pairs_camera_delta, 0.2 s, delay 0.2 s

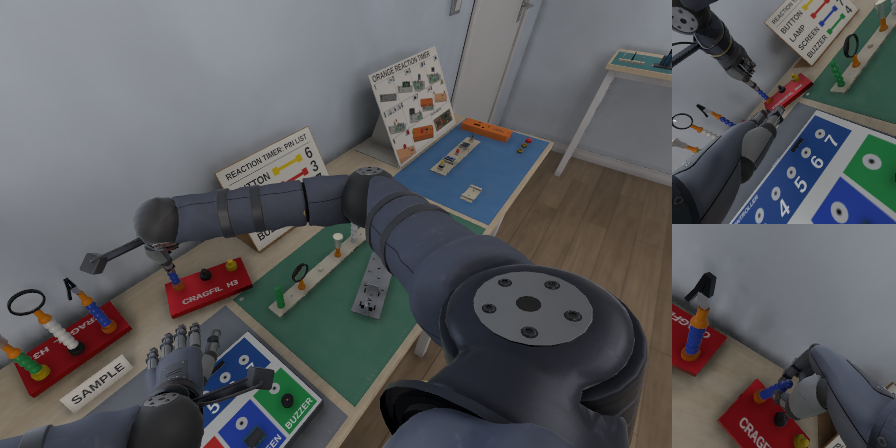R -339 83 669, -1 68 73, -69 -53 49, 0, tips 17 38 123, 16 59 125, 6 45 63, -10 43 56, -22 42 51. L -211 262 530, -5 67 74, 46 67 -58, 29, tips 56 -104 74, 26 -143 97, 4 -153 102, -18 -145 98, -40 -123 85. Base. Head -50 42. Camera 602, 0 -74 -67

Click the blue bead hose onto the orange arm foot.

R: position x=+3 y=+16 z=+18 rotation rx=-0.5 ry=+0.6 rz=-0.6 grip=+1 thumb thumb_x=+4 thumb_y=+30 thumb_z=-15 index index_x=+6 index_y=-30 index_z=-16 middle middle_x=+0 middle_y=-1 middle_z=+1 ring ring_x=+0 ring_y=+0 ring_z=+0 little little_x=+1 little_y=-1 little_z=+1 | L: position x=-1 y=-1 z=+2 rotation rx=-0.1 ry=+0.1 rz=-0.1 grip=+1 thumb thumb_x=+1 thumb_y=+0 thumb_z=+0 index index_x=+0 index_y=+0 index_z=+0 middle middle_x=+0 middle_y=+0 middle_z=+0 ring ring_x=+0 ring_y=+0 ring_z=+0 little little_x=+0 little_y=+0 little_z=+0 | base forward=+0 left=+0 turn_left=+0.0
